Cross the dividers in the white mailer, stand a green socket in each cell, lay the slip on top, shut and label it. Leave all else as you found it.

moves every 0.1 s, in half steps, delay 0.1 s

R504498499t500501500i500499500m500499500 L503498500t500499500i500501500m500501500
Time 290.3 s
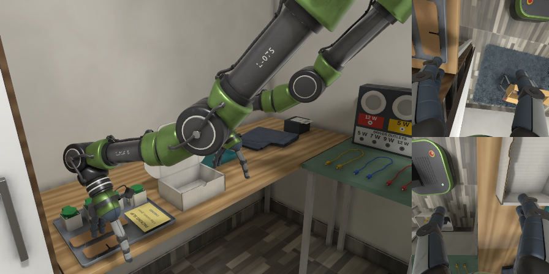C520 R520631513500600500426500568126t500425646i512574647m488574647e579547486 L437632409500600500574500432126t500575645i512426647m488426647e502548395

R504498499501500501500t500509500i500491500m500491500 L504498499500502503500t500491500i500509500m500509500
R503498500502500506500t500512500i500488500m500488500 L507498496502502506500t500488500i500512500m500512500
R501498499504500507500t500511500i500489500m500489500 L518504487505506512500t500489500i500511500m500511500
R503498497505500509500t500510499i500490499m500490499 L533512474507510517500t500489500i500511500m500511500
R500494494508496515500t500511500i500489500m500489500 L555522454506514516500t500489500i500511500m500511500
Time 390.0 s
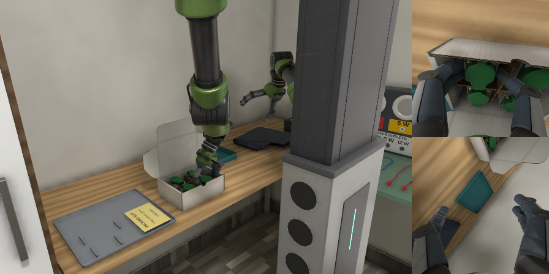C520 R549590569434574513425436483118t500432646i512567647m488567647e583561476 L496649522496598517425509434050t500534645i512467646m488467646e503553448

L499496499
L500480497
L500458497
L500428497
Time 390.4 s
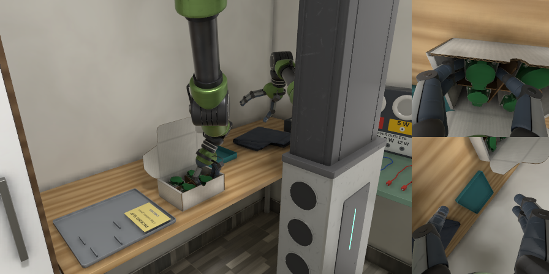C520 R549590569434574513425436483118t500432646i512567647m488567647e583561476 L495648523496598517425509434053t500536645i512465646m488465646e503554446

L499404496t500505500i500494500m500495500
L489392488t500514500i500486500m500487500
L476388479499500499500t500522500i500479500m500479500
L454392460496500498500t500524500i500477500m500476500
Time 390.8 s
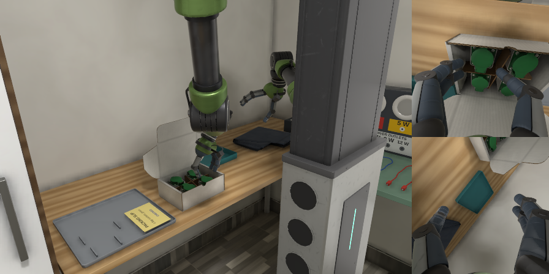C520 R549590569434574513425436483118t500432646i512567647m488567647e583561476 L495634522496598517425509434070t500544645i512457647m488457646e502557439

L434398446t500519500i500482500m500481500
L419408433497504500500
L408420424500506500500
L402438416497506500500t500501500
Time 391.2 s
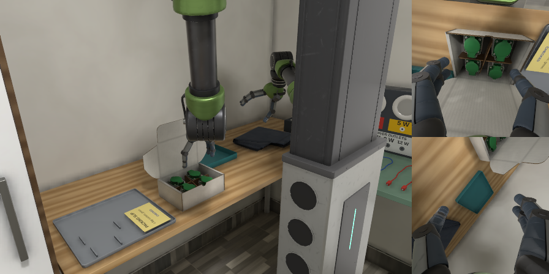C520 R549590569434574513425436483118t500432646i512567647m488567647e583561476 L485618514498599516425509435113t500566645i512436647m488436647e499560429

L395460411493502498500
L393494413486498496500
L395526414483494496500
L403556420485494498500
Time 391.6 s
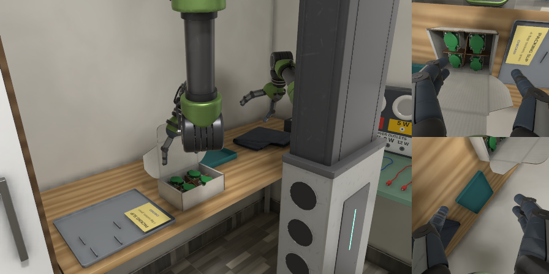C520 R549590569434574513425436483118t500432646i512567647m488567647e583561476 L469612501500599512424508436114t500566645i512435647m488435647e497561420

L410576425487496498500
L418592431490498498500
L423600434492500499500
L431604441
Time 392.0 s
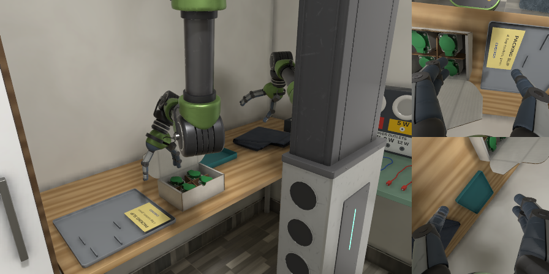C520 R549590569434574513425436483118t500432646i512567647m488567647e583561476 L455624489502600505425505433114t500566645i512435647m488435647e496561417

L437600447494500500500
L450586456
L462564467
L479538479499500501500
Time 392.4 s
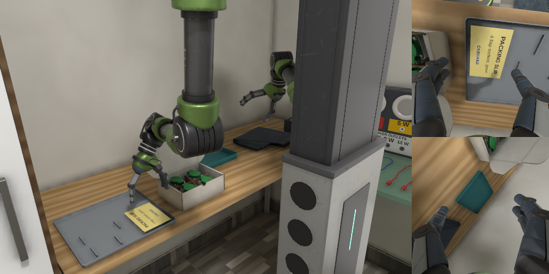C520 R549590569434574513425436483118t500432646i512567647m488567647e583561476 L445640481503600502426503433114t500566645i512435647m488435647e495561418

hold
hold
hold
hold
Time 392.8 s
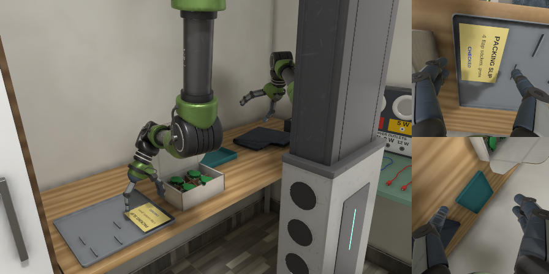C520 R549590569434574513425436483118t500432646i512567647m488567647e583561476 L443643479502600502425503433114t500566645i512435647m488435647e494561418

L488512489499500501500
L474526477497500503500
L458540465497500505500
L450548459495502507500
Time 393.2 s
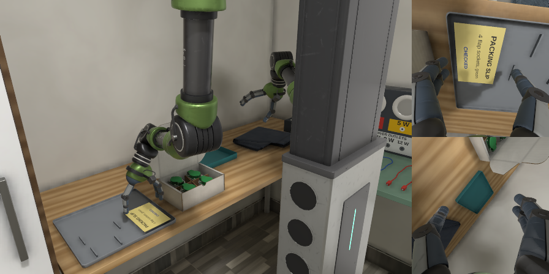C520 R549590569434574513425436483118t500432646i512567647m488567647e583561476 L440647477501600500425501433114t500566645i512435647m488435647e494561418

L454546460495502507500
L465542470
L478536482498500504500
L491532490
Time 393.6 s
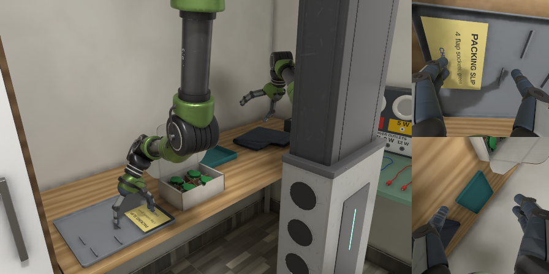C520 R549590569434574513425436483118t500432646i512567647m488567647e583561476 L433654472498600498425498434114t500566645i512435647m488435647e492561420

L495522494
L496512496
L491504490
L485504484
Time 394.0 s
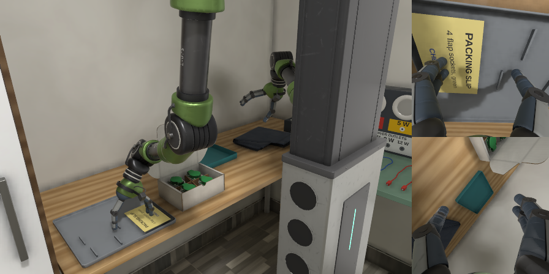C520 R549590569434574513425436483118t500432646i512567647m488567647e583561476 L432656471498600499425498434116t500566645i512433646m488433646e491560421

L481502479
L479502479m500503501
L485502484i500503501
hold
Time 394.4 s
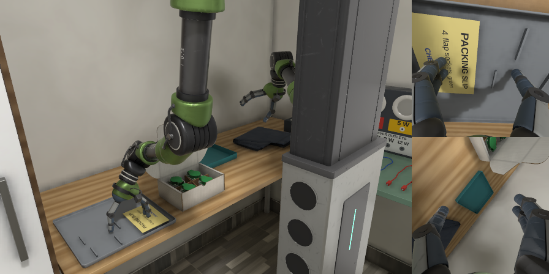C520 R549590569434574513425436483118t500432646i512567647m488567647e583561476 L429656468498600499425498434116t500566645i512433646m488433646e490561420

Li500504501m500504501
hold
Li500505501
Lm500504501
Lm500504501
Li500504501m500504501
Lm500504501
L502498496m500504501
L503488497
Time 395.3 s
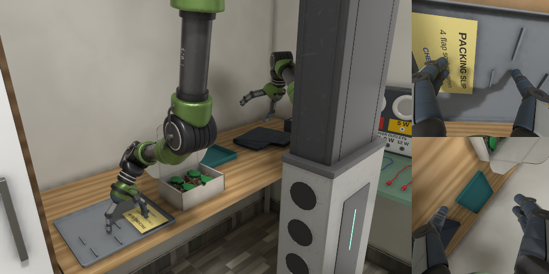C520 R549590569434574513425436483118t500432646i512567647m488567647e583561476 L429656468498600499425498434114t500566645i512435646m488435646e490561420

L510486505i500504501m500504501
L523488517500502500500i500501501m500501501
L535494528i500498500m500498500
L543498534502502496500m500497499
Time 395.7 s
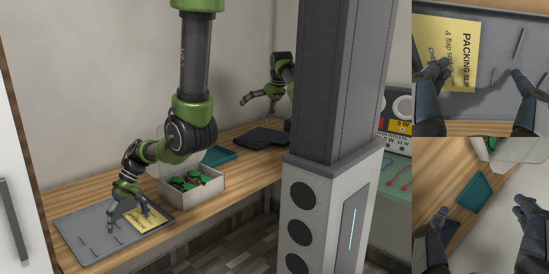C520 R549590569434574513425436483118t500432646i512567647m488567647e583561476 L431655470498600499425498434112t500566645i512437647m488437647e491561420

L547500538i500498499
L547500538502502496500
L540504534503502497500
L528512523
